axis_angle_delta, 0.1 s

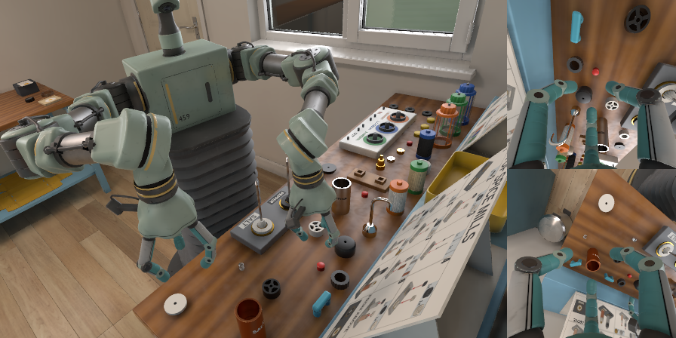R 595 -260 236, 0 0 -100, -27 96 0, 64, tips 0 -40 146, 34 20 147, -34 20 147. L 616 34 126, 7 11 -99, -55 -83 -13, 50, tips 0 33 147, 28 -17 147, -28 -16 147. Base. Camera 1023 -326 680, -73 39 -56, 54 84 -11

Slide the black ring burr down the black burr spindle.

right position: 0.0 0.0 0.0; rotation: -0.88 0.41 0.24 0.1; gripper: 6.4; thumb: 0.0 0.0 0.0; index: 0.0 0.0 0.0; middle: 0.0 0.0 0.0
left position: 4.4 1.1 -4.0; rotation: 0.18 -0.14 -0.97 10.2; gripper: 5.0; thumb: 0.0 0.0 0.0; index: 0.0 0.0 0.0; middle: 0.0 0.0 0.0
base: 0.0 0.0 0.0
